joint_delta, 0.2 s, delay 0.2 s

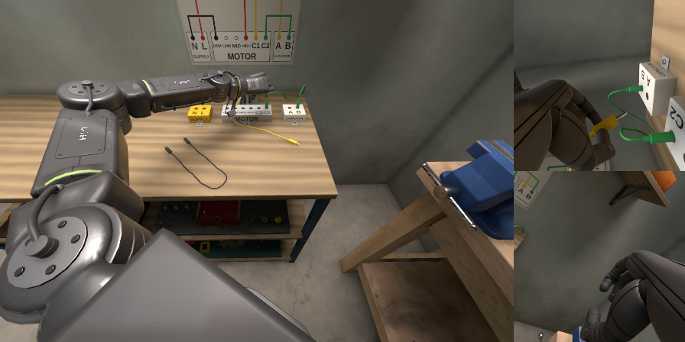R joints 139 55 -100 121 -99 66 -121, 483 -140 344, 37 10 -92, 89 24 39, 13, tips 14 21 90, 14 58 91, 5 37 62, -8 34 55, -18 33 50. L joints 94 65 -105 82 -15 8 51, 688 363 122, 84 17 -52, -36 88 -30, 0, tips 16 -30 90, 15 -47 91, 5 -38 53, -9 -36 47, -18 -35 43. Torso joints 586. Base. Head 32 50. Camera 118 42 451, 54 34 -77, 53 -85 0

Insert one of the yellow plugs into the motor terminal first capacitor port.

Rt500500500i500500500m500500500r500500500l500500500 L355441672284484755234501t503476482i506523481m500500500r500500500l500500500
